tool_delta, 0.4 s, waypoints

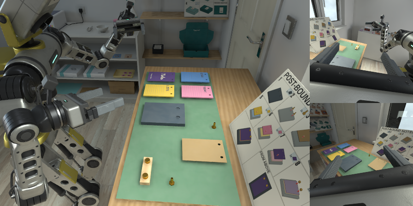R -131 330 492, 78 7 62, 62 -23 -75, 110. L -116 315 968, 13 7 -99, -99 8 -12, 110. Base. Camera 615, -1 58 81, 100 2 0

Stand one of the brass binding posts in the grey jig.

R500500499 L500501501 B562498453
